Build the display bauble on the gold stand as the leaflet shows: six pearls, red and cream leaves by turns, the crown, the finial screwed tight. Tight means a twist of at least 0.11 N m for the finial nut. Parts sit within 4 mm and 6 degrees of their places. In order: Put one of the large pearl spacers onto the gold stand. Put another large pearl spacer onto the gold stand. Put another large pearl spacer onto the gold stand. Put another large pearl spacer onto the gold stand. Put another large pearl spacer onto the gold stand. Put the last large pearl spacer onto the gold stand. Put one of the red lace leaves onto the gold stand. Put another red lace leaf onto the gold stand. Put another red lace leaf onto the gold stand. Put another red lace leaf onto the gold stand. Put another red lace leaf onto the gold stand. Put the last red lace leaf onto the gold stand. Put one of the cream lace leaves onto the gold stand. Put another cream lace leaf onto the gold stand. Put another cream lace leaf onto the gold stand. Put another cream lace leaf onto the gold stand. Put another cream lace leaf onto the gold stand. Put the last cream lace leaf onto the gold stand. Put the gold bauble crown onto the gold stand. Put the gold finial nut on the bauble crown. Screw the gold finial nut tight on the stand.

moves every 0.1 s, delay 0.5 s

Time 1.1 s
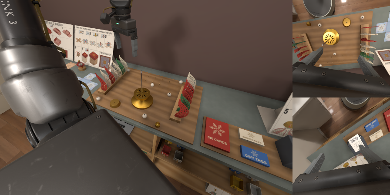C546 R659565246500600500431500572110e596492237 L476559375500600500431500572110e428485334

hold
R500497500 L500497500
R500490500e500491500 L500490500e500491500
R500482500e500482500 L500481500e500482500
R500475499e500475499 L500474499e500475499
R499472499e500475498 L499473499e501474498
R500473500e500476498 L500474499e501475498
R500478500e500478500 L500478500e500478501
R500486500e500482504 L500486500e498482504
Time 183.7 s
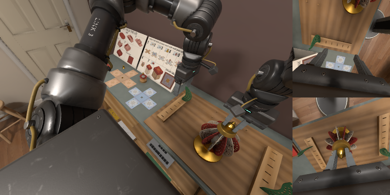C546 R576594299500600500438500579024e585490243 L541592345500600500425500433082e483503353

R500500500500559500500
R500500500500558500500
R500500500500558500500
R500500500500559500500e510509501
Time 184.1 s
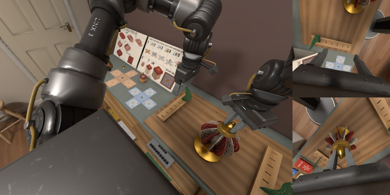C546 R576594299500600500491500600024e589492243 L541592345500600500425500433082e483503353

R500500500500559500500
R500500500500559500500
R500500500500558500500
R500500500500559500500
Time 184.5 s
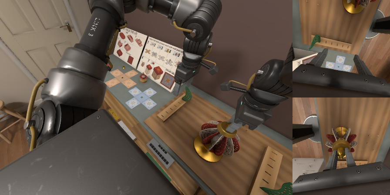C546 R576594298500600500565500576024e594496243 L541592345500600500425500433082e483503353

R500501500500558500500e507509501
R500501500500558500500
R500501500500558500500
R500501500500558500500
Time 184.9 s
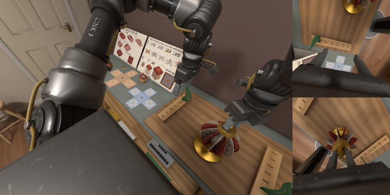C546 R576594298500600500600500507024e598500244 L541592345500600500425500433082e483503353

R500501500500558500500
R500501500500559500500e500502501
R500501500500559500500
R500501500500559500500e499500501
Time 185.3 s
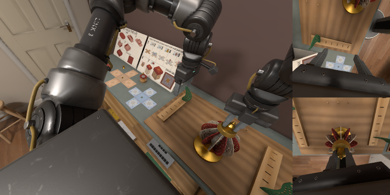C546 R576594298500600500574500433024e602504244 L542592345500600500425500433082e483503353

R501501500500559500500e498499501
R501501500500558500500
R500501500499558500500e499501501
R500501500499559500500e499500501
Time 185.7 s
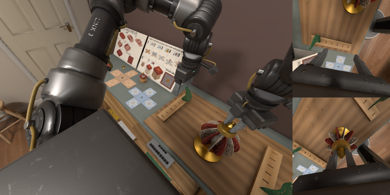C546 R576594299500600500504500400024e604508245 L541592345500600500425500433082e483502353

R500501500500558500500e499499501
R500502500500558500500e499499500
R500502500500555500500
R500502500500537500500
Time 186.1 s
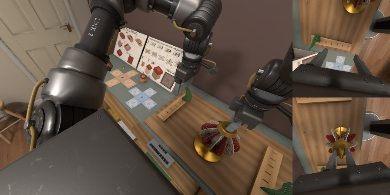C546 R576594299500600500431500428024e604508245 L542591345500600500425500433082e483502353

hold
hold
hold
R500502500500500500510
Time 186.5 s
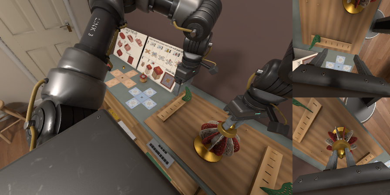C546 R576594299500600500400500498024e604508245 L541592345500600500425500433082e483502353

hold
hold
hold
R500500500500496500500
R500499499500477500500e496493499
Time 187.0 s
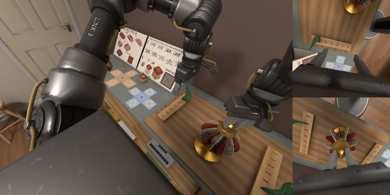C546 R576594299500600500402500521024e604509246 L541591345500600500425500433082e483502353

R500499499500457500500
R500499500500445500500
R499500500500442500500e492488498
R500499500500441500500
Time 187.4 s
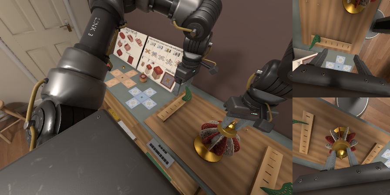C546 R576595299500600500402500521034e604509246 L541591345500600500425500433082e483502353

R500499500500441500500
R500499500500442500500
R500500499500442500500e490488498
R500500499500442500500
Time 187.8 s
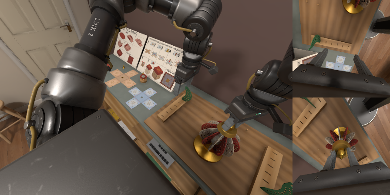C546 R576595299500600500406500465034e603506245 L541592345500600500425500433082e483502353

R500499500500441500500
R499499500500441500500
R500500500500441500500e488489499
R500500500500441500500
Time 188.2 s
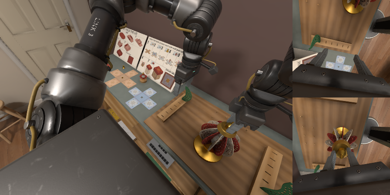C546 R576595299500600500460500408034e600502244 L541592345500600500425500433082e483503353

R500499500500442500500
R500499500500442500500
R500500500500441500500e487490499
R500500500500442500500e491493499
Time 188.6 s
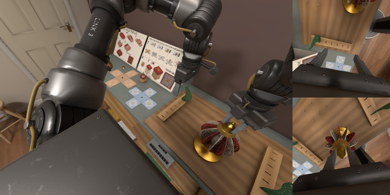C546 R576595298500600500538500408034e596498243 L541592345500600500425500433082e483503353

R500500500500441500500
R500500500500442501500e501499499
R500499499500442501500e502500499
R500499500500442500500e503501499
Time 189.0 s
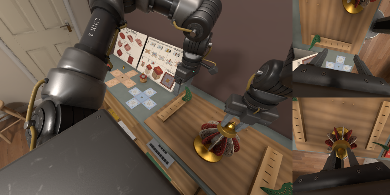C546 R576595299500600500593500462034e591494243 L541592345500600500425500433082e483503353

R500500500500442500500
R500500500500442500500e500500500
R500499500500442500500
R500500500500441500500e502501499
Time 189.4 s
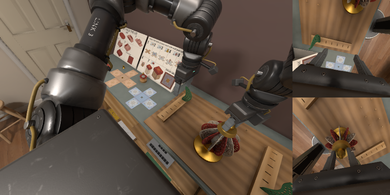C546 R576595299500600500591500541034e588492243 L542592345500600500425500433082e483503353

R500500499500441500500
R500500499500442500500
R500499500500445500500
R499499500500464500500
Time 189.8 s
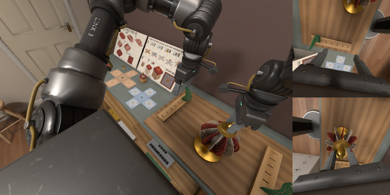C546 R576594299500600500535500594034e588492243 L541592345500600500425500433082e483503353

R499499500500485500500
hold
R501501500
hold
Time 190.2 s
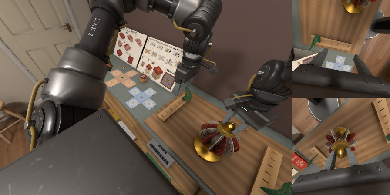C546 R576594299500600500457500590034e587491243 L541592345500600500425500433082e482502353

hold
R500500500500500500478
hold
hold
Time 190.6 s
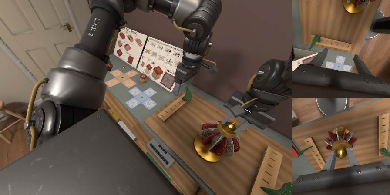C546 R576594299500600500438500578034e585489243 L541592345500600500425500433082e483502353

hold
hold
hold
R500500500500504500500
R500500500500522500500
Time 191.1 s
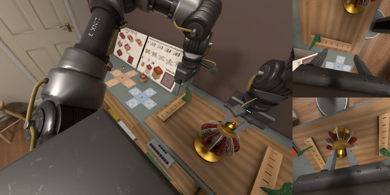C546 R576594299500600500438500579026e585490243 L541592345500600500425500433082e483502353

R500500500500543500500
R499500500500555500500
R499500500500558500500
R499500500500558500500
R499500500500559500500
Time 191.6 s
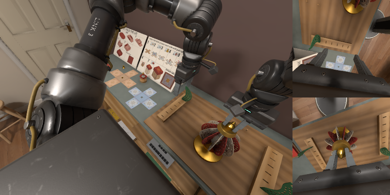C546 R576594299500600500442500581024e585490243 L541592345500600500425500433082e483502353

R499500500500559500500
R499500500501558500500
R499500500501558500500
R500500501501559500500e510509501
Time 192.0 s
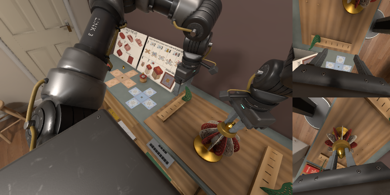C546 R576594299500600500510500599024e590493243 L541592345500600500425500433082e482502353

R500500501500559500500
R500500501500559500500
R500500501500558500500
R500501501500558500500
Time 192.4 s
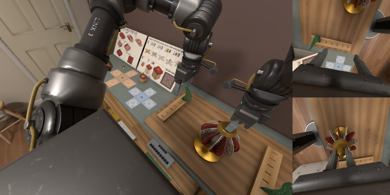C546 R576594298500600500578500562024e595497243 L541592345500600500425500433082e483502353

R500501501500558500500e506509502
R500501501500559500500
R500501501500558500500
R501501501500558500500
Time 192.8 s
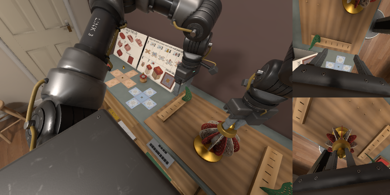C546 R576595298500600500599500487024e599501244 L541592345500600500425500433082e483503353

R501501500500559500500e502505502
R501501500500559500500e499500501
R501501500500558500500
R501501500500558500500e499500501
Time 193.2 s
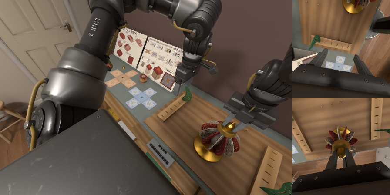C546 R576595299500600500560500420024e602505245 L541592345500600500425500433082e483503353

R501501500499559500500
R501501500499558500500e497498501
R501501500499559500500e498498500
R500501500500558500500
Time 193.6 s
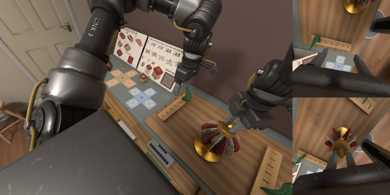C546 R576595299500600500484500401024e604508245 L542592345500600500425500433082e483503353

R500502500500558500500e499500501
R500502499500555500500
R500502499500537500500e499500501
hold
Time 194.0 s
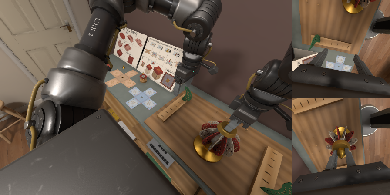C546 R576595299500600500418500442024e604508245 L541592345500600500425500433082e483503353

hold
hold
R500501499500500500510
hold
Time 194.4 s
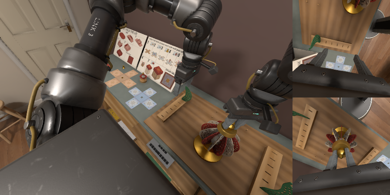C546 R576595299500600500401500514024e604508245 L541592345500600500425500433082e483503353

hold
R500501500
R500500500500495500500
R500500500500477500500
R500500500500457500500
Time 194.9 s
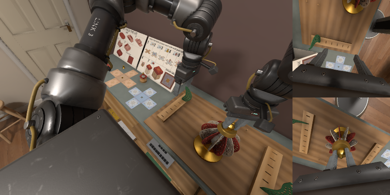C546 R576595299500600500402500521024e604508245 L541592345500600500425500433082e483503353

R500500500500445500500e493489498
R499499500500442500500
R499499500500441500500
R499500499500441500500
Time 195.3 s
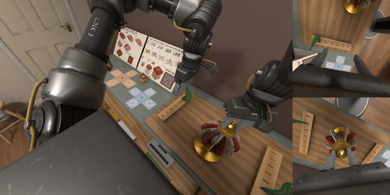C546 R576595299500600500402500519034e604508245 L541592345500600500425500433082e483502353

R500500500500441500500e490488498
R501499500500442500500
R500499500500442500500
R500499500500442500500
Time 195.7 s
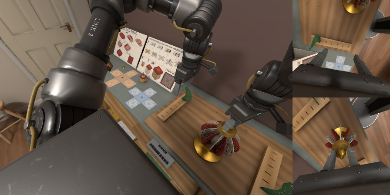C546 R576595299500600500411500455034e602505245 L541592345500600500425500433082e483502353

R500500500500441500500e488488498
R500500500500441500500
R500499499500442500500
R500499499500442500500
